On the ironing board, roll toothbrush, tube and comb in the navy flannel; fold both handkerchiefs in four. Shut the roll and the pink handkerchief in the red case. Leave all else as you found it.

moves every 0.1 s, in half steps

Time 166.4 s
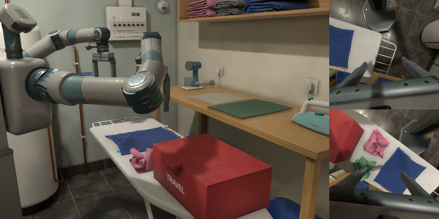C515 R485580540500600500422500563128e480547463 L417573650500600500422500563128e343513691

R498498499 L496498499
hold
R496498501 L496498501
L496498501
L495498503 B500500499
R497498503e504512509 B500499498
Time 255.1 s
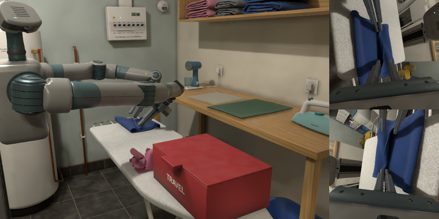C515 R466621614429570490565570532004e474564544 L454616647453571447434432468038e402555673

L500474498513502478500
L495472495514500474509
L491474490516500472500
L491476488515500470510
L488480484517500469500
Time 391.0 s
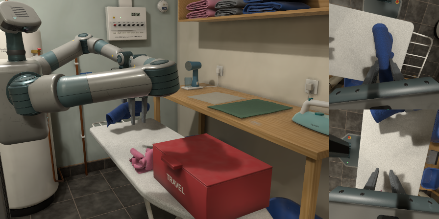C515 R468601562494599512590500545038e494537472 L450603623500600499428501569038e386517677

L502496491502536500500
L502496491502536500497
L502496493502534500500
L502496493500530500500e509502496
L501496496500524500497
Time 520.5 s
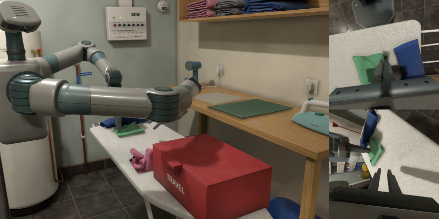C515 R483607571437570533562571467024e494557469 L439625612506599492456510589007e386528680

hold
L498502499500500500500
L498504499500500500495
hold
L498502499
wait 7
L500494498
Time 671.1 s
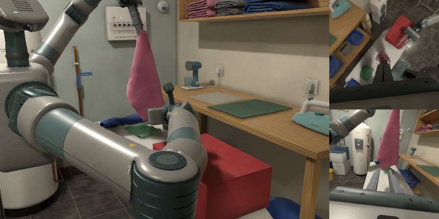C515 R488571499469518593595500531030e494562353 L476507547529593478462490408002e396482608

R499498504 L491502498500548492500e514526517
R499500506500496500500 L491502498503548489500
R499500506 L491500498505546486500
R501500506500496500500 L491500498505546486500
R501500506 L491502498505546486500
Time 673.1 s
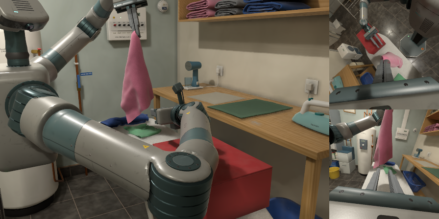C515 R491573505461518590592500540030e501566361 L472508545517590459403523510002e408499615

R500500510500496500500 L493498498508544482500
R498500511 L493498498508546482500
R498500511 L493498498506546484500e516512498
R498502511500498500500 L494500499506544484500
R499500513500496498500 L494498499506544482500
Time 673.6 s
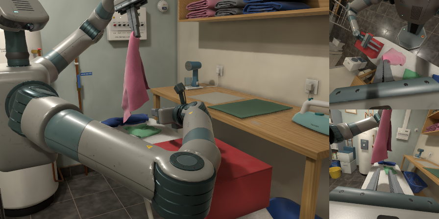C515 R491573507459518589591500542030e502567363 L471508544516590459415533540002e411501615

R499500513 L491498498508544482500
R499500513500496500500 L492500500508544482500
R498502511 L494500499506542484500
R498500509500498500500 L494498499505536486500
R498500507 L496498499503530489500e509504496
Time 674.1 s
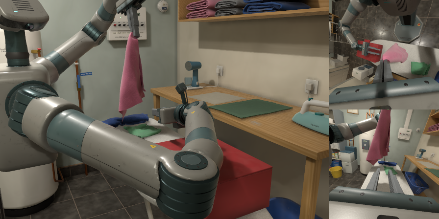C515 R491574509457518588590500544030e504568366 L471508544514590458434540564002e414504615

L496498499504522491500
R497498503500498500500
R499498502 L496498499
hold
hold
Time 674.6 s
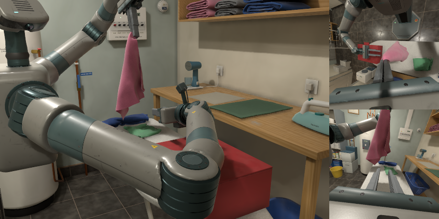C515 R492574509456518588589500545030e505569367 L470508544514590458442541570002e414504614

hold
hold
hold
hold
R496498499
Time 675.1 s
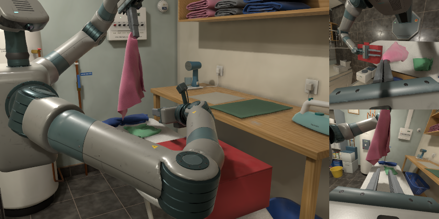C515 R492574509456518588589500545030e505569367 L470508544514590458442541570002e414504614

Re502492500
hold
R498498499
hold
hold
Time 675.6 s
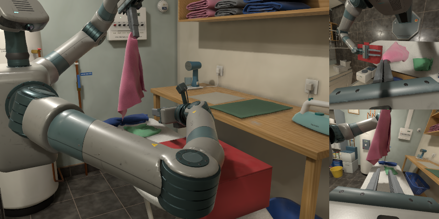C515 R491574509456518588589500545030e505568367 L470508544514590458442541570002e414504614

hold
hold
hold
hold
hold
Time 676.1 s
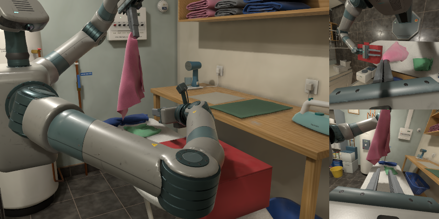C515 R491574509456518588589500545030e505568367 L470508544514590458442541570002e414504614

hold
hold
hold
hold
hold
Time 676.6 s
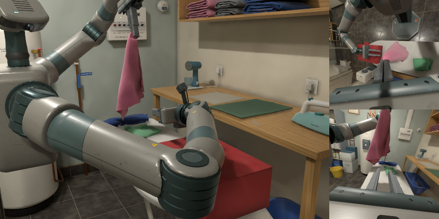C515 R491574509456518588589500545030e505568367 L470508544514590458442541570002e414504614

hold
hold
hold
hold
hold
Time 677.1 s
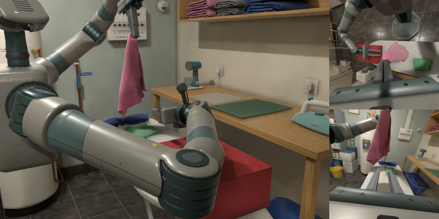C515 R491574509456518588589500545030e505568367 L470508544514590458442541570002e414504614

hold
R494492510
R490486519500500500497
R485476532
R480468546
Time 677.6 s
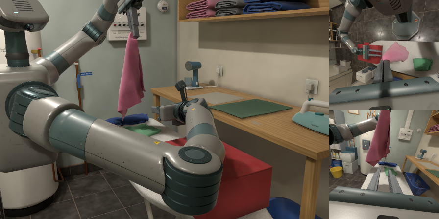C515 R490572512456518588589500545027e506567369 L470508544514590458442541570002e414504614

R475460559
R471452569500502498497
R469448575
R469446577
R470450571
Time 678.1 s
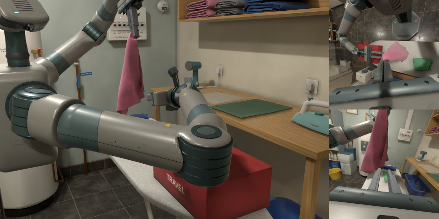C515 R485562526456518588590500544024e513561381 L470508544514590458442541570002e414504614

R472454564
R477464551
R482472537502500500497
R489482521502500500497
hold
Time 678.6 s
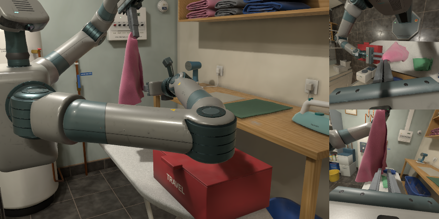C515 R482557535456518588590499544021e518554391 L470508544514590458442541570002e414504614

hold
R498498500
hold
hold
hold
hold
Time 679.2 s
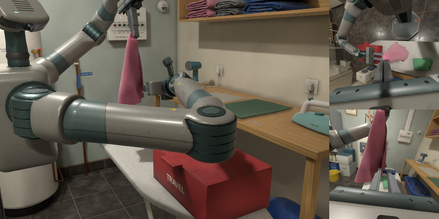C515 R482556535456518588590499544021e518554391 L470508544514590458442541570002e414504614

hold
hold
hold
hold
hold
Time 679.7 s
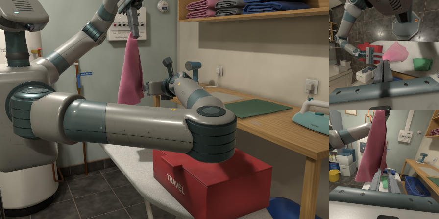C515 R482556535456518588590499544021e518554391 L470508544514590458442541570002e414504614

hold
hold
R496498499500502500500
R491500498500506502500
R487502497500510500500
R483502498500514500500
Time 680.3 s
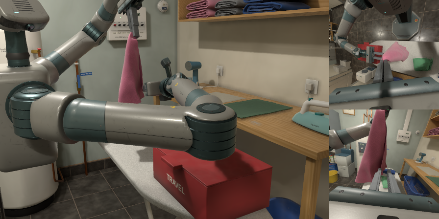C515 R481557535459517590591500541021e518552391 L470508544514590458442541570002e414504614

R481502505498518500500
R480504511499520502500
R480502519500518502500
R485502522500514500500
R487500524500510500500
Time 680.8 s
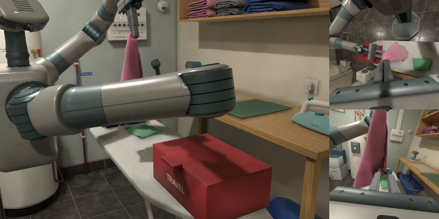C515 R478558538470517594595501531021e517532393 L470508544514590458442541570002e414504614

R491500521
R494500518500504500500
R495500514500504498500
hold
hold
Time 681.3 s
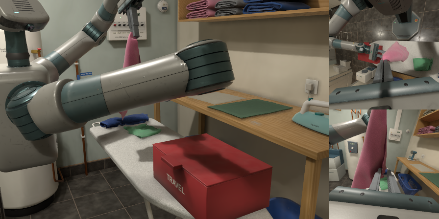C515 R477558541473517595596500528021e516521399 L470508544514590458442541570002e414504614

hold
hold
hold
hold
hold
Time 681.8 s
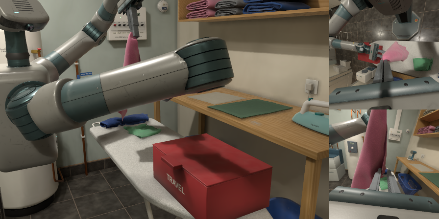C515 R477558541473517595596500528021e516520399 L470508544514590458442541570002e414504614

hold
hold
hold
hold
R498498500500500500493
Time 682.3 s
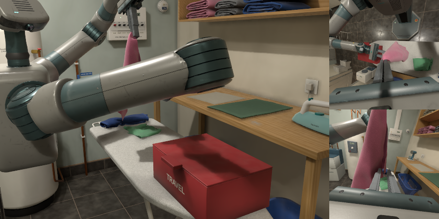C515 R477558541473517595596500528021e516520399 L470508544514590458442541570002e414504614

R496498501500500500488
R497498503
R497498503500500500495
R497498503
R497498503
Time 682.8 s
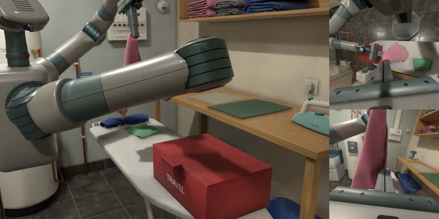C515 R477558542473517595596500528002e516520400 L470508544514590458442541570002e414504614

hold
hold
hold
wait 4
R498500492496500499500 L494500501500496500500
R499500486493500498500 L490500502500492502500
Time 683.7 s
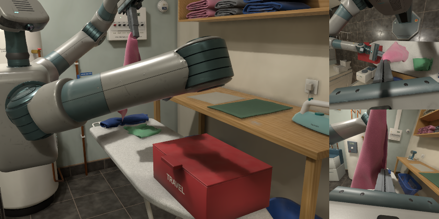C515 R477558542473518595596500528002e516519400 L470508544514590458442541570002e414504614

R500500475488498495500 L485502506499484504500
R502502467482498492500 L481504507499478506500e476494512
R504502456477498489500 L478508510500472508500e469496516
R504500450472498486500 L476512510500468510500e467494516
R503500446470496485500 L474516510500464510500
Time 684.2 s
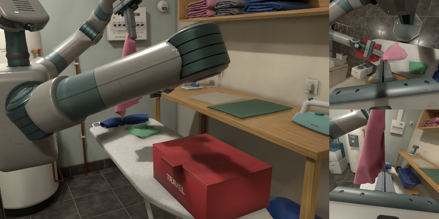C515 R478558535473530591596499529002e511512394 L467510545516590461430539560002e409503617

R503498444468496485500 L474518510498462511500
R505496443468496485500 L474520510498460511500
R505492445468496485500e468460471 L476524510499460513500
R503490446468496485500e468460477 L476526510499460513500
R501486446468496485500e469460481 L477530508501462512500
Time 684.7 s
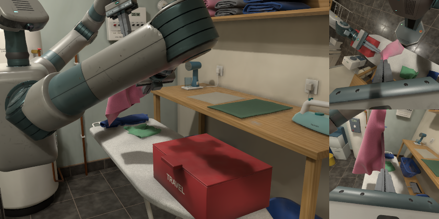C515 R479558524475552582595496532002e504502387 L463514548519592465414533539002e402502620

R502482448468498485500e468456487 L477532508501462512500
R500480451470498485500e467454491 L479534505500462510500
R498480451469496483500 L480536503498460511500
R497478453467496483500 L482538500498460511500
R497476455468496485500 L482540500499460513500
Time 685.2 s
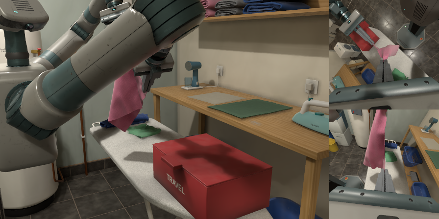C515 R480554515479570568593493535002e497493385 L459522549521593470404526514002e396502622

R496476456468496485500 L483540498501462512500
R496474458468496485500 L483542498500462510500e481496505
R494472458468496485500 L485542495500462510500
R495470460470498485500 L483542496498460511500
R493470461470498485500 L484544494499460513500
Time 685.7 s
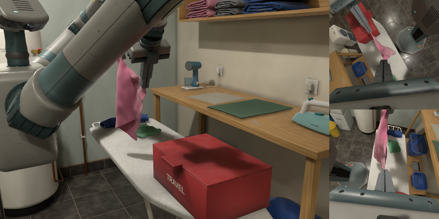C515 R479549506486585551592492539002e491483387 L456530548521595476402518489002e392502623

R493472461470496485500 L486546493499460513500
R493470463468496485500 L488546493500462510500
R494474465470496485500e463452536 L488542493500464510500
R493474471474498488500 L490536492500468508500
R492478477479498491500 L490530492499474506500
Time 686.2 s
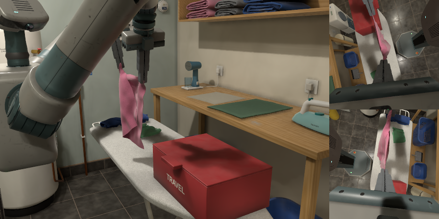C515 R478544499494594532590491543002e484474393 L454539547519596481407511464002e391501623

R496482483484498494500e493486520 L492522494499482504500
R497490488e501496514
R499494494495500497500e506500509 L499506496499494502500
hold
hold
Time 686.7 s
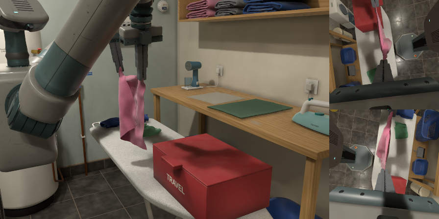C515 R478542497496597525589492544002e482472395 L454542547518597481411509456002e392501623

hold
hold
hold
hold
R500500498
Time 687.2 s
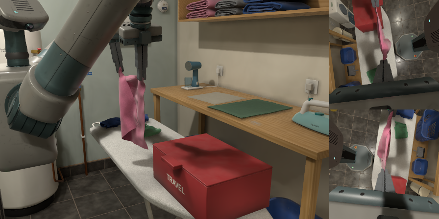C515 R478542497497597525590492544002e482472395 L454542546518597481411508456002e392501623

R499500496 L499498496
hold
hold
hold
hold
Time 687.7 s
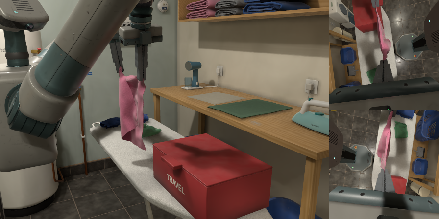C515 R478542497497597525590492544002e483472395 L454542546518597482411508456002e392501623

hold
hold
hold
L498498499502504500500
L498498499503510497500
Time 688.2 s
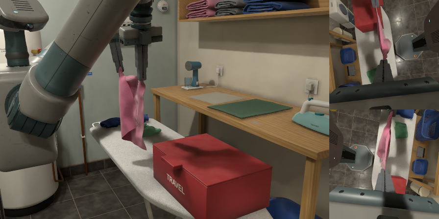C515 R478542497497597525590492544002e483472395 L454542546518597482410509456002e392501623

L498500499505518497500e502500500
L498500499505526495500
L498500499507534494500
L498498499508542492500
L498498499508546492500
